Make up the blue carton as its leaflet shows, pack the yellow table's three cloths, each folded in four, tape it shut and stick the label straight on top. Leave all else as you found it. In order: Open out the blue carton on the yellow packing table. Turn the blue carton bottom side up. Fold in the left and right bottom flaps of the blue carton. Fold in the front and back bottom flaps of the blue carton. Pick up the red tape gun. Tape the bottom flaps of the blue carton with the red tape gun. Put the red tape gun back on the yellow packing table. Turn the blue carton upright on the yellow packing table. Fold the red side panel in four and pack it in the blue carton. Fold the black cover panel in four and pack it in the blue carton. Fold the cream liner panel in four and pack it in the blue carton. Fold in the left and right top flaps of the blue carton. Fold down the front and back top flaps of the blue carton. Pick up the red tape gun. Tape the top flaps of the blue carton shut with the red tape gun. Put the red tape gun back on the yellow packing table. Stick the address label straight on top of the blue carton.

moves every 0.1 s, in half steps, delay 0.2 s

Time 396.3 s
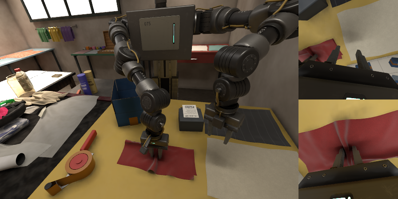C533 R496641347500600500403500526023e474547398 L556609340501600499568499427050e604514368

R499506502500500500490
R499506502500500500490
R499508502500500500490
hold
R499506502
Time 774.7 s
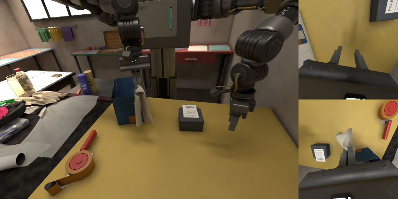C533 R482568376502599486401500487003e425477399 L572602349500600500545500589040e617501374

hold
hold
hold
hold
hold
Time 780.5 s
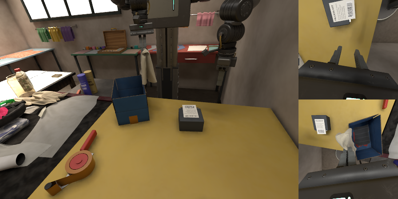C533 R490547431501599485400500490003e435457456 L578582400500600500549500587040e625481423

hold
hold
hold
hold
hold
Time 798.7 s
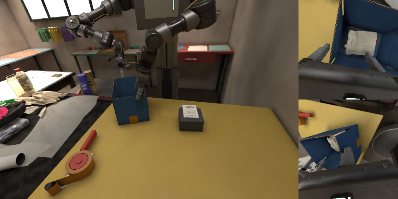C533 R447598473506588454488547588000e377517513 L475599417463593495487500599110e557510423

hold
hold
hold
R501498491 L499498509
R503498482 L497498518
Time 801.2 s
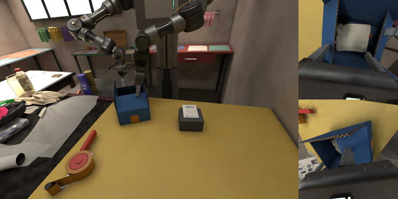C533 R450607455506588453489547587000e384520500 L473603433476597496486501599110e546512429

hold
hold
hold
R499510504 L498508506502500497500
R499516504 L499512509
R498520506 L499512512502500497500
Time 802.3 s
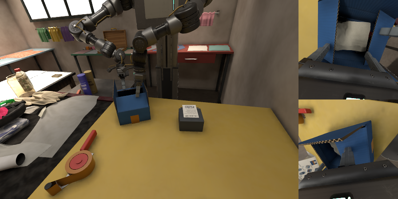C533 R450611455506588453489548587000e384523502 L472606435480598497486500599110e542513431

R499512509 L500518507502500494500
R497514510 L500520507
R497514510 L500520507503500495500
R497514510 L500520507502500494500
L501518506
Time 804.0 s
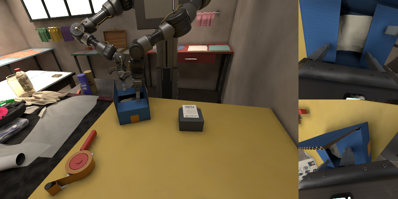C533 R449615457506588454488547588000e384525504 L472616438487599499487500599110e535518438

R494446518
R495446514500500500520 L501508498
R496444509505498496500e488450482
R497444505510498493500e486440475
R494442501511498491500e489436477
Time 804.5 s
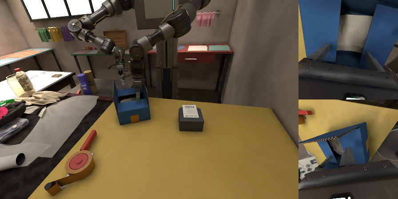C533 R448604461507588453488547587011e381517504 L472617438487599499487500599110e534519438

R493442500511498491500e489438485
R491448496511498491500e487442491
R487456491513496489540
R480468480515496486500
R472480470517496483500
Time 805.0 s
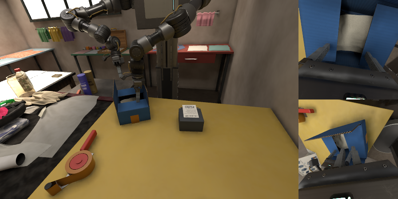C533 R447590461515591462490540591020e377502502 L472617438487599499487500599110e534519438

R467492464518494481500
R461498458520494480500
R460500456520494480500
R460502456518496481500
R467504457520496482500
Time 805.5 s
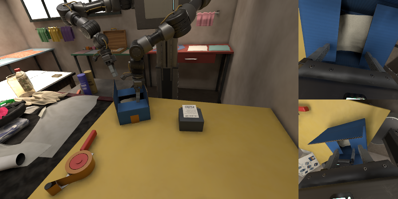C533 R439586453531593478491526596060e375496505 L472617438487599499487500599110e534519438

R473508459520494482500
R484514454516496484500
R494520454512496487500
R504526454511496488500
R509530453511498491500e543516440
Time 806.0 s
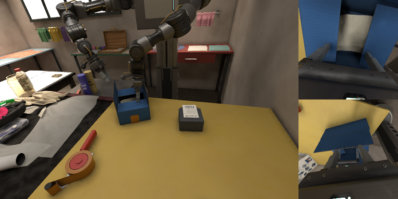C533 R432588442545589494490512599060e380498496 L472617438487599499487500599110e534519438

R512532452511498491500e550518430
R513532451513498489500
R512532452511498488500
R511528457510498490500
R507518470
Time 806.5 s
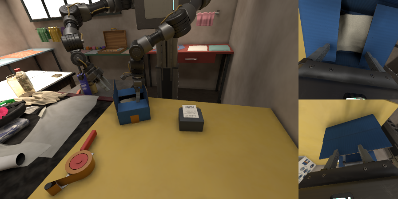C533 R434596429554584504488503599060e393503479 L472617438487599499487500599110e534519438

hold
R500502500500500500500
L501504498498500499500
R500500500
hold
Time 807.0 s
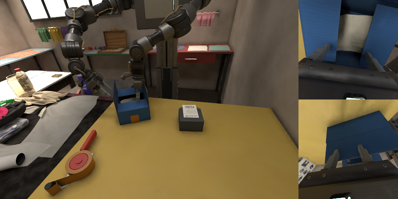C533 R436599425557582508487500599060e399506474 L472617438487599499487500599110e534519438

hold
hold
R501500498
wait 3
R507502500
R512502501
R514502500
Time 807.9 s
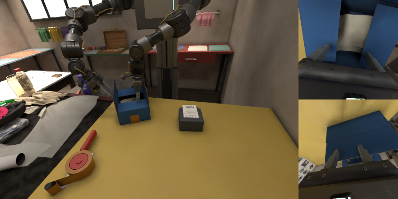C533 R436599424557582508487500599060e400506474 L472617438488599498487500599110e534519438

R514502500
R518502503
R520502502
R522502504
R523502502
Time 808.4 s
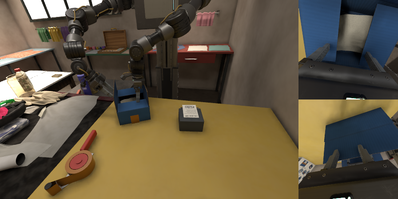C533 R440599425557582508487500599060e399506474 L472617438488599498487500599110e534519438

R525502503
R526502501
R526506501
R529512501
R527514500
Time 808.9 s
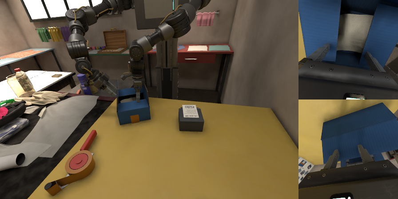C533 R444600426557582508487500599060e400507474 L472617438488599498487500599110e534519438

R526514501
R526514501
R526512501
R520508500
hold
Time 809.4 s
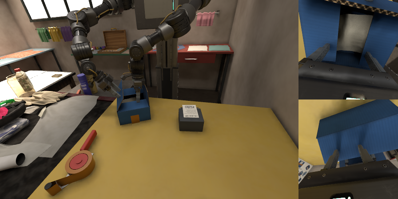C533 R450603427557582508486499599060e401510474 L472617438488599498487500599110e534519438

hold
hold
R511510498
R516516499
R519518501 L497502500
R519518501
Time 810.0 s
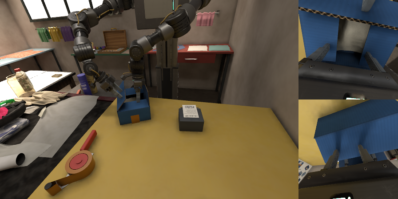C533 R451604427557582508486499599060e402511473 L472617438488599498487500599110e534519438

R517520500
R517520500
R514520500
R513520499
R511520498
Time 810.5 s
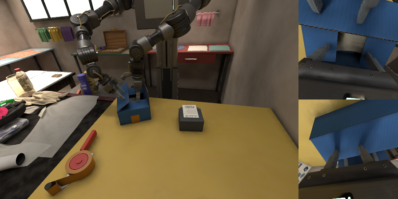C533 R454608427557582509486499599060e404514473 L472617438488599498487500599110e534519438

R511520498
R511522498
R508524499
R506520499
hold
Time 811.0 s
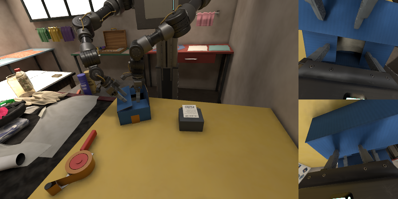C533 R456612427557582509486499599060e407517472 L472617438488599498487501599110e534519438

hold
hold
R503508500
R503512500
R503512500
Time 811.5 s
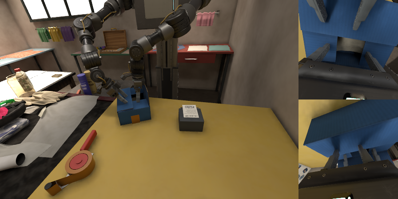C533 R457613427557582508487500599060e407518472 L472617438488599498487501599110e534519438

hold
hold
L497480500
L497458500
L498444499
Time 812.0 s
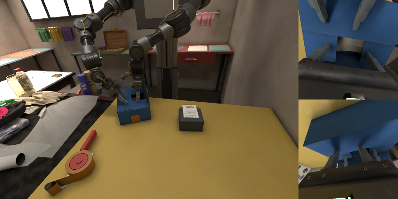C533 R457614427557582508487500599060e407518472 L472616439488599498487500599110e534518438

L500442500502498501480
L502440501499496504500
L502442504499496509500
L502442504496494512500e531468471
L503442507496494512500
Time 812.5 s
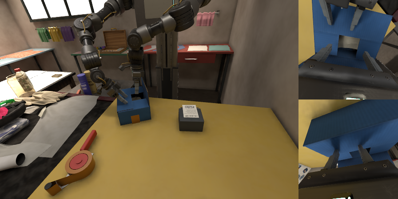C533 R457614427557582508487500599060e407518472 L472601439485599497485501599090e538510432

L507446510496494512500
L513454512498494513480
L521466515496492516500
L532478518493490520500
L538490522494488523500
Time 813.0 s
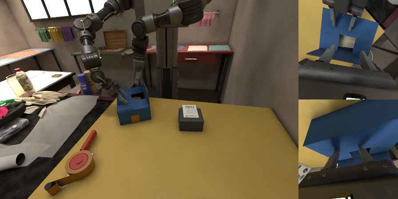C533 R457614427557582508487500599060e407518472 L474588442473596492479502598070e548505426

L544496524493488524500
L546500525493488524500
L546500525494490523500
L541502525495490524500e560534496
L535506523494490523500
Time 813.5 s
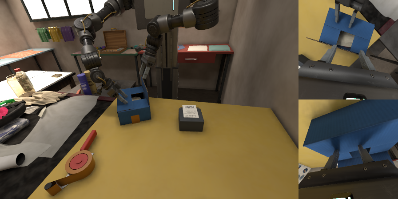C533 R457614427557582508487500599060e407518472 L485586449455588482468504595070e563512422

L523512519495490521500
L514520518496492516500
L506526512497492515500
L500530510495494514500
L499532509495494514500
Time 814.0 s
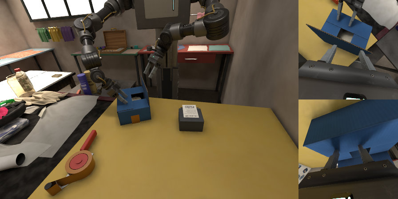C533 R457614427557582508487500599060e407518472 L491589454443578474460502592070e576525424

L497532510496494516500
L499528509496492516500e520530517
L498526506495494514500
L499516502496496509500
R500508500
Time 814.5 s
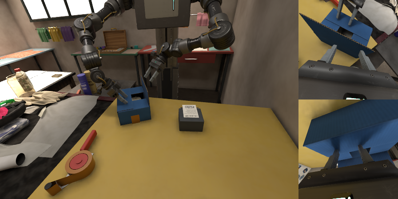C533 R457614427557582508487500599060e407518472 L490597457436570467454500589070e584535430

hold
L498500496
hold
hold
L494502498
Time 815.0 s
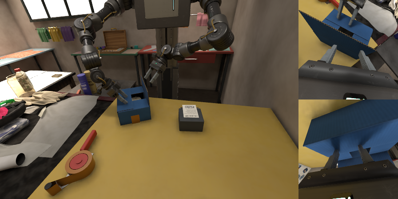C533 R457614427557582508487500599060e407518472 L490598457435568466454500589070e583536430

L488502499
L484502498
L484502496
L481504496
L478504496
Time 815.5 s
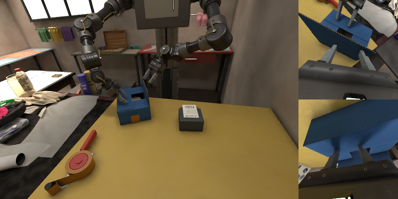C533 R457614427557582508487500599060e407518472 L488599456435568466454500589070e582537431

L475504497
L472504495e479504505
L471504496e478502504
L470506493
L472508495
